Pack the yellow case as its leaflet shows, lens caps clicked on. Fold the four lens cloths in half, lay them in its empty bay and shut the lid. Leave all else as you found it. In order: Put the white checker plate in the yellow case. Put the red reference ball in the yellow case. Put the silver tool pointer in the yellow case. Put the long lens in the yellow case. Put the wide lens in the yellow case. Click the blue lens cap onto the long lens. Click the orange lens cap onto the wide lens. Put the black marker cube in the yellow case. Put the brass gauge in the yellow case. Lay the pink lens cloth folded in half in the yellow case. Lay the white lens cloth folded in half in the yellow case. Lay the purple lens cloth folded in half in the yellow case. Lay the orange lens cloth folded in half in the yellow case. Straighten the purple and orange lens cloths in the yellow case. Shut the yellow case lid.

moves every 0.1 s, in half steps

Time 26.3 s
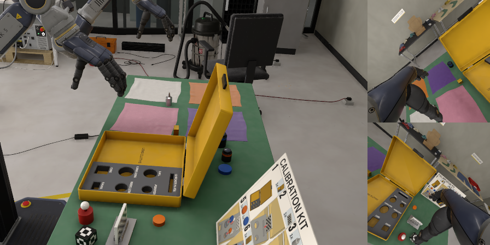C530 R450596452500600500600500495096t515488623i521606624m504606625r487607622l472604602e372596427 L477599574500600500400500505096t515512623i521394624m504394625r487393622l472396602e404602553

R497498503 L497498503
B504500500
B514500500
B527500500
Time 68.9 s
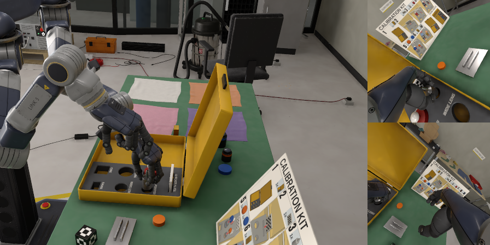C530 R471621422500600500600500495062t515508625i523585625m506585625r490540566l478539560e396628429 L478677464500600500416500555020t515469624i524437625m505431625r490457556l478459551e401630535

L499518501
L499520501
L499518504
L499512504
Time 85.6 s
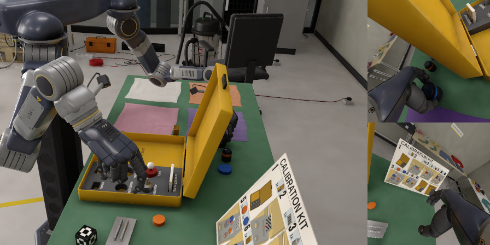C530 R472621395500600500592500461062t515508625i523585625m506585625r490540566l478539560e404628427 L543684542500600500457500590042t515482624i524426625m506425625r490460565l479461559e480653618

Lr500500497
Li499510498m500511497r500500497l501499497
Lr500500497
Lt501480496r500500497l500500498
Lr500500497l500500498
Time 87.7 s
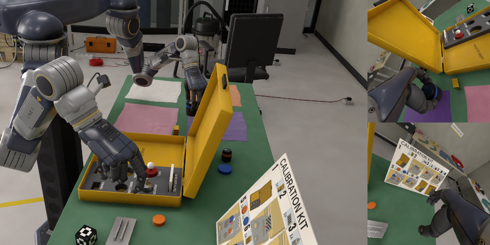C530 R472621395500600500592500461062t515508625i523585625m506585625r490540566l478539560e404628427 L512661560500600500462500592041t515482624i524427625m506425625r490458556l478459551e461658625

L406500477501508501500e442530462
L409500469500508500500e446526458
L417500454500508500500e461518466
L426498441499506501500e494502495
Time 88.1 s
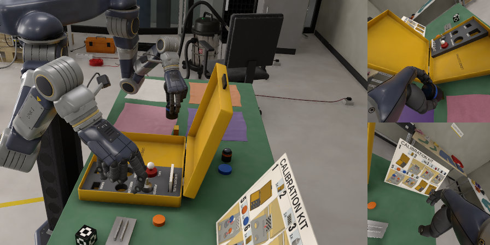C530 R471621395500600500592500461062t515508625i523585625m506585625r490540566l478539560e404628427 L493661551501600500467500594041t515482624i524427625m506425625r490458556l478459551e449663616

L437498432499506501500e520500494
L448500426500506500500e527510462
L460498423500506500500e525516438
L464498427e530510445
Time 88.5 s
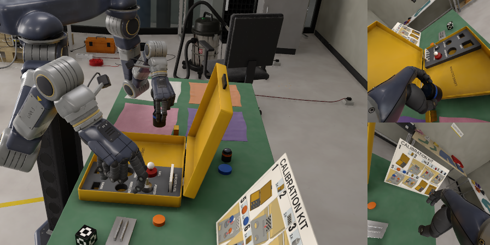C530 R472621395500600500592500461062t515508625i523585625m506585625r490540566l478539560e404628427 L483661535500600500471500596041t515482624i524427625m506425625r490458556l478459551e454665610

L466500434499504501500e556498473
L464500433499504501500e594482487
L464498427500504500500e614472473
L462496420499506499500e596472448
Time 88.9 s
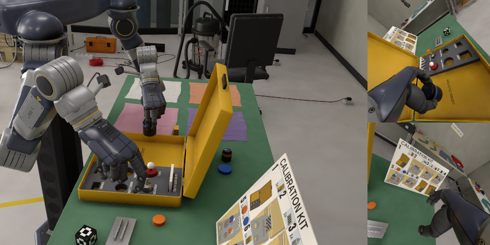C530 R472621395500600500592500461062t515508625i523585625m506585625r490540566l478539560e404628427 L475661519500600501473499596041t515482624i524427625m506425625r490458556l478459551e473662603

L458498416497506500500e572476430
L457498415497504500500e554476419
L457498415497504500500e544474415
L459508418499506501500
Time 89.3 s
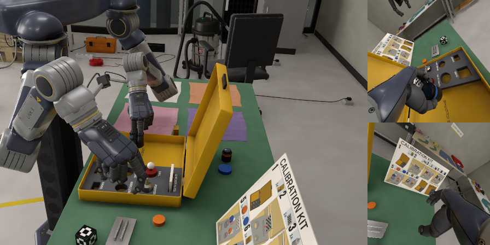C530 R471621395500600500592500461062t515508625i523585625m506585625r490540566l478539560e404628427 L467661502500600500476500597041t515482624i524427625m506425625r490458556l478459551e486656585

L462522420
L471536434499504499500
L483552457
L492550476
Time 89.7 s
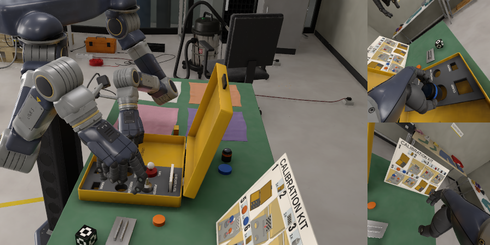C530 R471621395500600500592500461062t515508625i523585625m506585625r490540566l478539560e404628427 L461669487500600501478499598041t515482624i524427625m506425625r490458556l478459551e486654575

L495534490
L499518499
L500506500
hold
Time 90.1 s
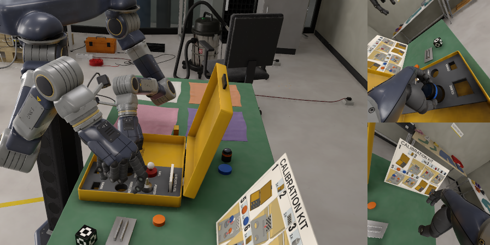C530 R472621395500600500592500461062t515508625i523585625m506585625r490540566l478539560e404628427 L460674485500600500479500598041t515482624i524427625m506425625r490458556l478459551e484655576

hold
hold
L499502504
L499504501
L499510501
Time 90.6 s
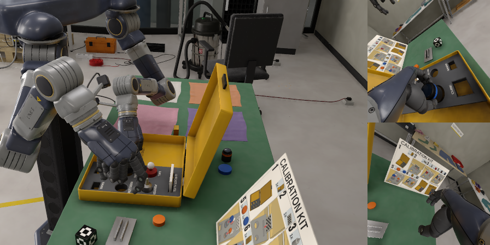C530 R472621395500600500592500461062t515508625i523585625m506585625r490540566l478539560e404628427 L460675485500600500479500598041t515482624i524427625m506425625r490458556l478459551e484656577

L497514500
L499520501e497504509
L500522503e497504511
L499520504
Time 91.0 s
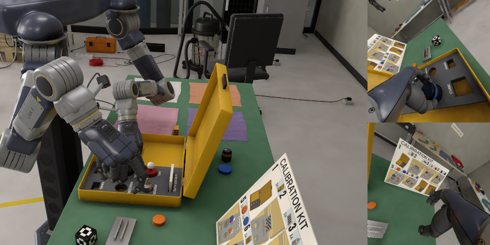C530 R472621395500600500592500461062t515508625i523585625m506585625r490540566l478539560e404628427 L460679485500600500479500598041t515482624i524427625m506425625r490458556l478459551e483657578

L497516503
L499512501
L500506503
L500502503
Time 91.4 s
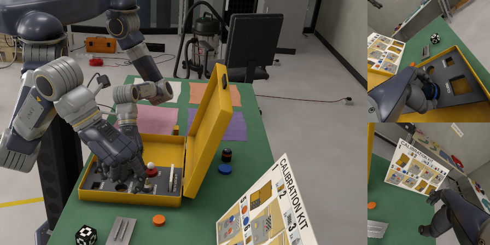C530 R472621395500600500592500461062t515508625i523585625m506585625r490540566l478539560e404628427 L460682485500600500479500598041t515482624i524427625m506425625r490458556l478459551e482658580

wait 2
Lt501490499i500505499m500506499
Lt500501500i500501500m500501500
Lt500501500i500498500m500499500
Lt500502500i499497500m500497500
Lt500503500i500496500m500496500
Lt500507500i500492500m500492500r500501502l500501501
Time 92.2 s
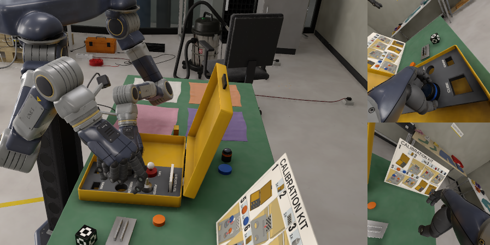C530 R472621395500600500592500461062t515508625i523585625m506585625r490540566l478539560e404628427 L460682485500600500479500598049t515486624i524423625m506421625r490458556l478459551e482658580

Lt500505500i500493500m500494500r500501504l501503503
Lm500497500l500502505
Lr500501506
Ll500500502
